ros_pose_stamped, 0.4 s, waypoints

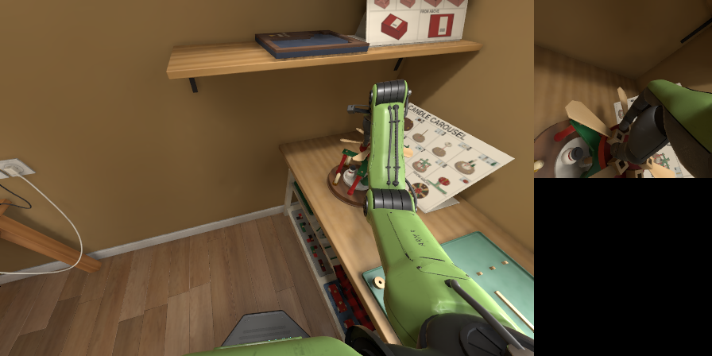R 649 -426 257, -8 -17 -98, 90 -44 1, 12, tips 15 28 124, 15 66 126, 7 43 73, -10 40 65. Base. Camera 129 -8 642, 68 -6 -73, -9 -100 0
pose: {position: {x: 0.6493, y: -0.4260, z: 0.2572}, orientation: {x: 0.845, y: 0.527, z: -0.078, w: 0.054}}
gripper: {position: 0.0115}
thumb: {thumb_x: 0.0147, thumb_y: 0.0280, thumb_z: 0.1244}
index: {index_x: 0.0150, index_y: 0.0656, index_z: 0.1257}
middle: {middle_x: 0.0065, middle_y: 0.0434, middle_z: 0.0726}
ring: {ring_x: -0.0103, ring_y: 0.0403, ring_z: 0.0652}
base: {forward: 0.0000, left: 0.0000, turn_left: 0.000}

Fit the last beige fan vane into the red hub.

pose: {position: {x: 0.6270, y: -0.3943, z: 0.2605}, orientation: {x: 0.839, y: 0.536, z: -0.077, w: 0.057}}
gripper: {position: 0.0000}
thumb: {thumb_x: 0.0158, thumb_y: 0.0359, thumb_z: 0.1234}
index: {index_x: 0.0164, index_y: 0.0560, index_z: 0.1248}
middle: {middle_x: 0.0059, middle_y: 0.0432, middle_z: 0.0732}
ring: {ring_x: -0.0097, ring_y: 0.0404, ring_z: 0.0648}
base: {forward: 0.0000, left: 0.0000, turn_left: 0.001}
